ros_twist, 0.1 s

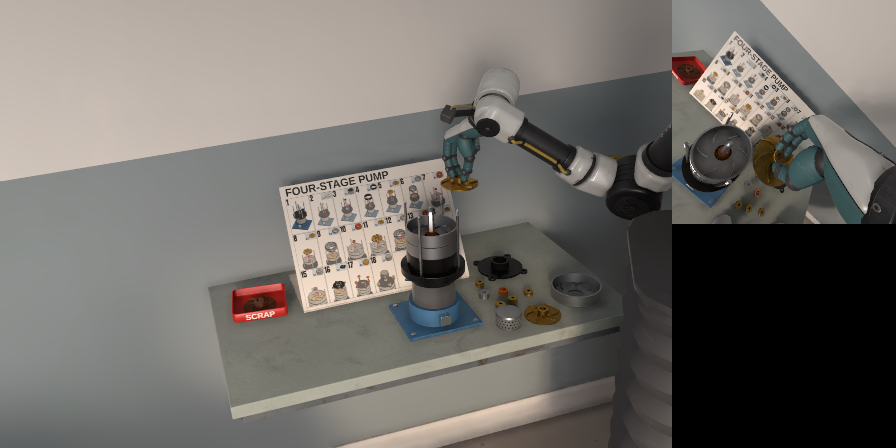R 453 -428 327, 0 0 -100, 68 -73 0, 14, tips 16 33 123, 23 64 125, 6 62 124, -10 43 56, -22 42 51. Base. Camera 247 947 880, 31 -85 -43, -95 -30 -9

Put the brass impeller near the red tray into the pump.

twist: {linear: {x: 0.102, y: 0.110, z: -0.029}, angular: {x: 0.00, y: 0.00, z: 0.09}}
gripper: {position: 0.000}
thumb: {thumb_x: 0.000, thumb_y: 0.000, thumb_z: 0.000}
index: {index_x: 0.000, index_y: 0.000, index_z: 0.000}
middle: {middle_x: 0.000, middle_y: 0.000, middle_z: 0.000}
ring: {ring_x: 0.000, ring_y: 0.000, ring_z: 0.000}
little: {little_x: 0.000, little_y: 0.000, little_z: 0.000}
cmd_vel: {linear: {x: 0.000, y: 0.000}, angular: {z: 0.00}}
